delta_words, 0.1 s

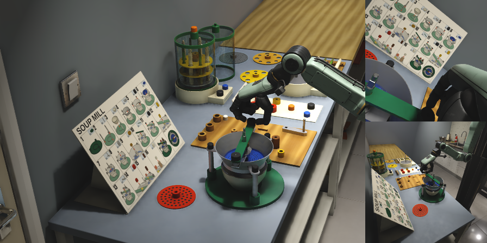R 162 890 1547, -3 100 2, -88 -3 47, 15, tips 22 32 129, 23 80 131, 8 53 89, -14 48 79. Base. Camera 1059, -3 49 87, 100 6 0

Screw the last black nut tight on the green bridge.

R left 1 ccw 15 open 1i500500499m500500500r500500500 B500500500
